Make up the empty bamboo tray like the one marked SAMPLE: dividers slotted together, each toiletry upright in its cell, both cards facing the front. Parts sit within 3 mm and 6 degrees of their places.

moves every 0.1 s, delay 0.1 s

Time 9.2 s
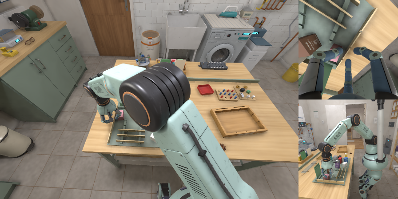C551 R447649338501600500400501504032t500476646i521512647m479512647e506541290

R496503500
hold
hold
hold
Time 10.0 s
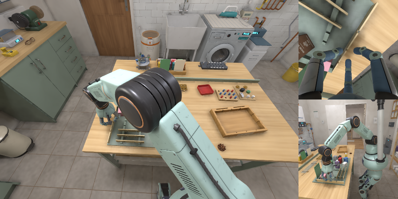C551 R446655338500600500400500504032t500476646i521512647m479512647e503545291

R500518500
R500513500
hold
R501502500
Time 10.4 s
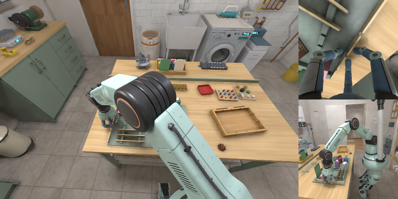C551 R446662338500600500400500504032t500476646i521512647m479512647e501549293

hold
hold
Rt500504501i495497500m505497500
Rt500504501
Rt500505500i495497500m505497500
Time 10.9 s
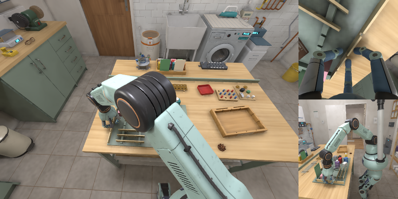C551 R446662338500600500400500504030t500477647i520512647m480512647e501549293

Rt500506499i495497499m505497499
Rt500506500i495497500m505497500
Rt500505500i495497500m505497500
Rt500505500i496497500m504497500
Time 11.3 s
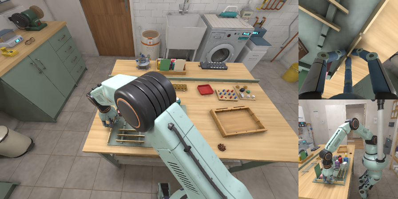C551 R446662338500600500400500504016t500484647i513508647m487508647e501549293

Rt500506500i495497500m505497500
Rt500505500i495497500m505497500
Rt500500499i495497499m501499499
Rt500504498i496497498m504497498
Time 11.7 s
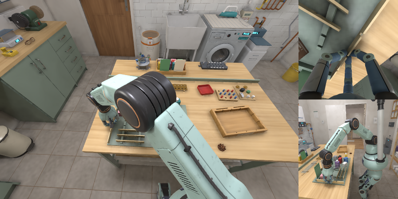C551 R446662338500600500400500504006t500489648i509506648m491506648e501549293

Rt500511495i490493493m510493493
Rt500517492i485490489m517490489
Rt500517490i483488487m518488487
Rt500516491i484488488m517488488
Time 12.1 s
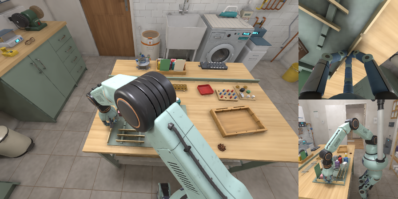C551 R446662338500600500400500504001t500490647i506505646m494505646e501549293

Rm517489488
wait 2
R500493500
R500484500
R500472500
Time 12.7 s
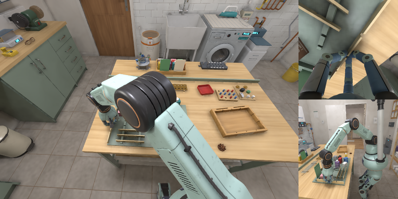C551 R446661338500600500400500504000t500491647i506505646m494505646e501548293

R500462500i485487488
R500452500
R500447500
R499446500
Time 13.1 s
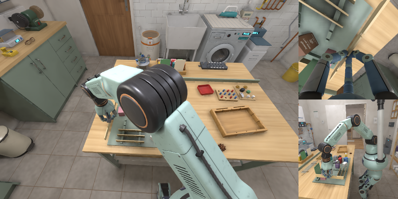C551 R446645338500600500400500504000t500491647i506505646m495505646e505541289

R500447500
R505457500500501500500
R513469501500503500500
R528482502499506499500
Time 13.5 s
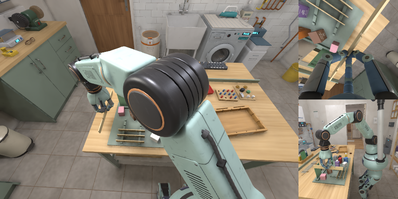C551 R447624338499600500400499504000t500491647i506505646m495505646e510533285

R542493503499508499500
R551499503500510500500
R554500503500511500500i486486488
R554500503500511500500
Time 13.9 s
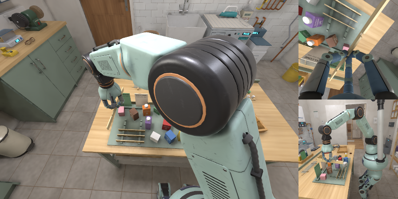C551 R463619339500600500401500516000t500491647i506505646m495505646e521525282

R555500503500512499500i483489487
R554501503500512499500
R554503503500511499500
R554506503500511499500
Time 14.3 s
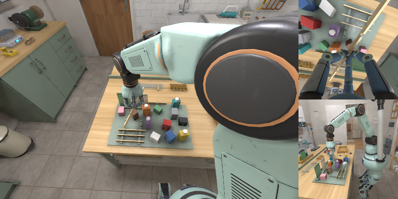C551 R487619341499600500406499533000t500491647i506505646m495505646e534518278

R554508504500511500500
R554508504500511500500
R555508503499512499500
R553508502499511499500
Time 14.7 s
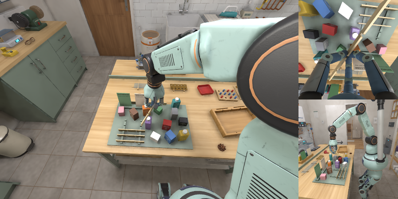C551 R510622342499600500412499548000t500491647i505505646m495505646e543514275

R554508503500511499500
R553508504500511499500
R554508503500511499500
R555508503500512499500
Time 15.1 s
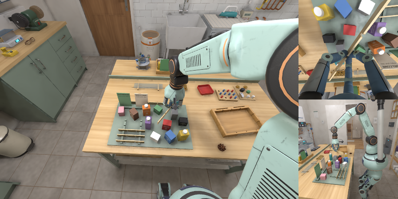C551 R534626344499600500422500562000t500491647i505505646m495505646e550513274

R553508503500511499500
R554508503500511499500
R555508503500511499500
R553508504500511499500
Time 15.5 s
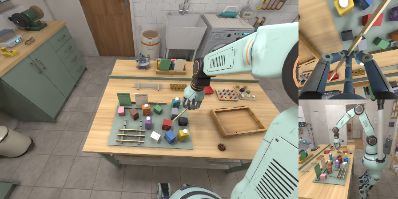C551 R558629345499600500434500575000t500491647i505505646m495505646e557514276

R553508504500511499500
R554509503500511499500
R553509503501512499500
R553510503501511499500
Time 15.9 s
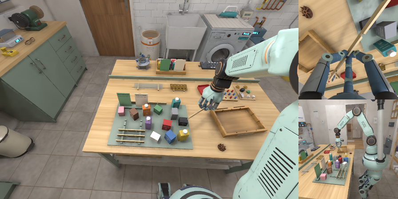C551 R581633347499600500447500585000t500491647i505505646m495505646e565517281

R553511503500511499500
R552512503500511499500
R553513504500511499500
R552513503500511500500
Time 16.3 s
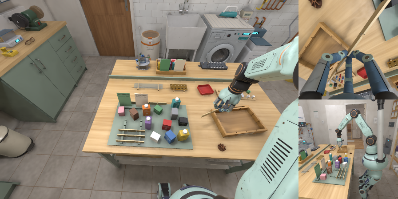C551 R604638348500600500463500593000t500491647i505505646m495505646e575522286

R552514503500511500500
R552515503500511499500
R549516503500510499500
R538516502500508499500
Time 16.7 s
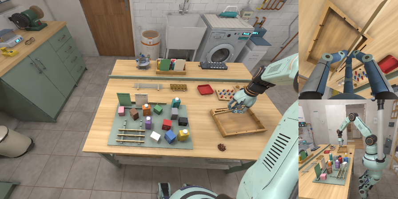C551 R627644350499600500479500598000t500491647i505505646m495505646e587531292

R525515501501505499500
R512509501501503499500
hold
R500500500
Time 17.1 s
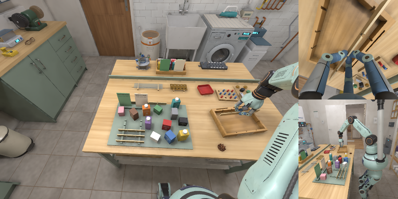C551 R639650351499600500487500599000t500491647i505505646m495505646e595537295

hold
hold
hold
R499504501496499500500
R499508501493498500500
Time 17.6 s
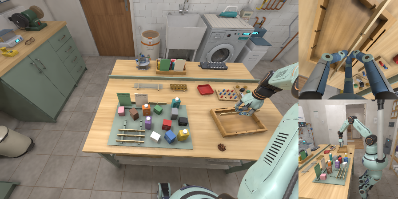C551 R639650351500600500487500599000t500491647i505505646m495505646e595537295

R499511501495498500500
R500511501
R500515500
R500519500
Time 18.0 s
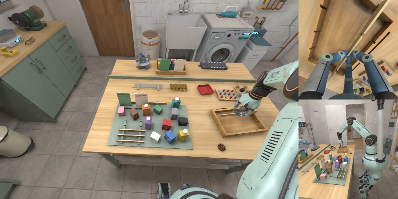C551 R639654351500600494485506599000t500491647i505505646m495505646e596541298

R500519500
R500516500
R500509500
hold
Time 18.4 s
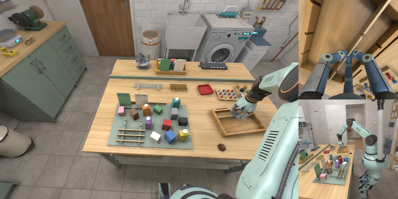C551 R639662351500600494485506599000t500491647i505505646m495505646e597545300

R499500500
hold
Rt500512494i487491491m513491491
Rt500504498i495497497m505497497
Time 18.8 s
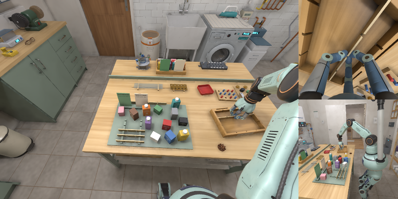C551 R639662351500600494485506599000t500491647i505505646m495505646e597546301

R500500501t500499500i501501500m499501500
Rt500497500i503501500m497502500
Rt500496500i504502500m496502500
Rt500490499i509504500m491504500
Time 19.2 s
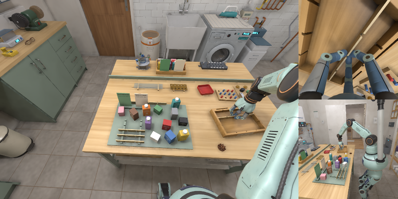C551 R639662351500600494485506599005t500488647i507506646m493506646e597546301

Rt500492499i509504500
Rt500496499
Rm497501500
Rt500501500
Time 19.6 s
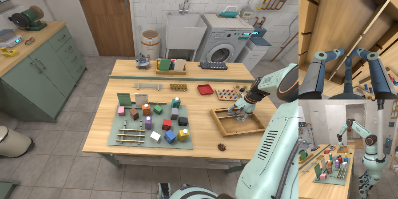C551 R639662351500600494485506599022t500479646i516510646m485509646e597546301

hold
R500500501m499500501
hold
hold
hold
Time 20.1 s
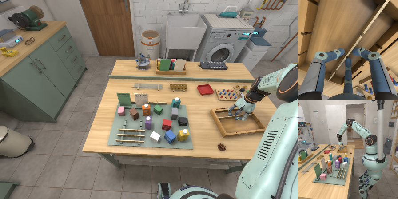C551 R639662351500600494485506599024t500480646i517510646m483510647e597546301

R500493500t500496500i504502500m497502499
R499484500
R497477501m497502500
R492474501
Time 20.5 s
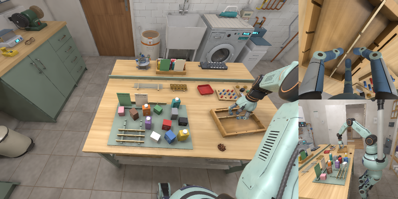C551 R639658351500600494485506599030t500477646i520512646m480511646e597544300

R478475503500501500500
R463478505500502500500
R454481506500502500500
R451483507
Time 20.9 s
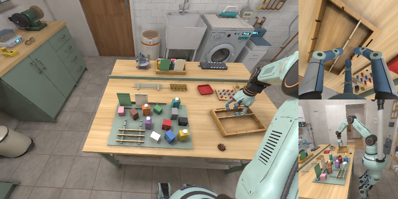C551 R627648353501600494487506599032t500476646i521512646m479512647e590536297

R450484507500502501500
R450485507501502501500
R450486507501502500500
R449487507501502500500
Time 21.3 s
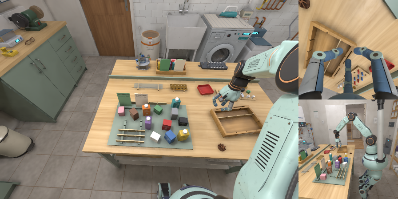C551 R605641356500600495490505599032t500476646i521512646m479512647e578529294

R449488507500502501500
R448488508500502501500
R449489507501502501500
R448490507
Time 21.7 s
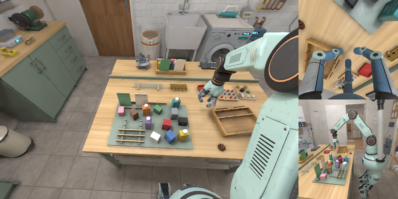C551 R583635359500600496493504600032t500476646i521512646m479512647e568524291

R449491507501502501500
R449491507
R448491508501502500500
R448491508501502500500
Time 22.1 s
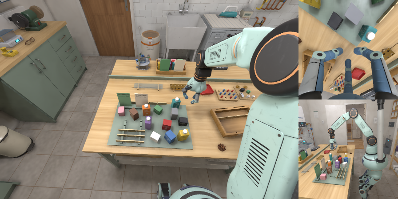C551 R560631362500600497495503600032t500476646i521512646m479512647e559522290

R448490507500502501500
R449490507500502501500
R448491507501502501500
R448491507
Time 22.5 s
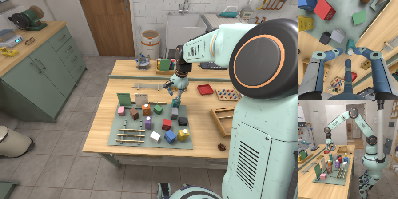C551 R538627365500600498498502600032t500476646i521512646m479512647e550523290

R449491507501502500500
R448491508501502500500
R448492508501502501500
R448494507501502501500
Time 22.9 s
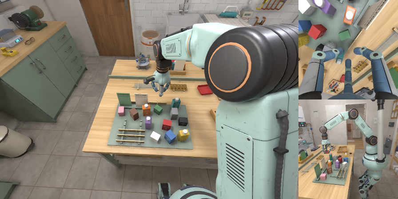C551 R515623368501600499501501600032t500476646i521512646m479512647e542525292

R450496507
R453499506501502501500
R465504505
R477506503
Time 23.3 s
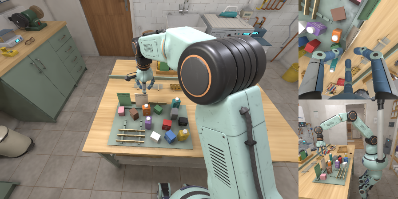C551 R494622370500600500504500600032t500476646i521512646m479512647e532531296

R489505502
R498501501500500500500
R501500500
hold
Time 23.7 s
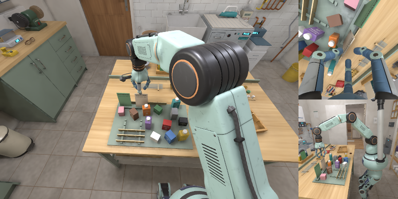C551 R490623371500600500504500600032t500476646i521512646m479512647e528534298

hold
hold
R501508501498500500500
R501517501496501500500
R500521501
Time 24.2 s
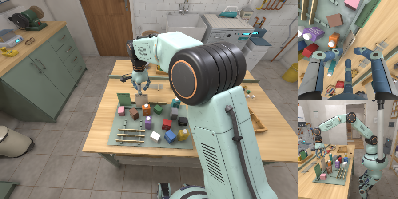C551 R490626371500600498504502600032t500476646i521512646m479512647e528535299

R500519500499500500500
R500516499
R500512500
R500507500
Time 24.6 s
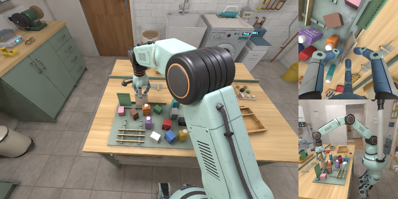C551 R490634371500600496505504600032t500476646i521512646m479512647e527539302

R500502500
hold
hold
Rt500504500i496498500m504498500
hold
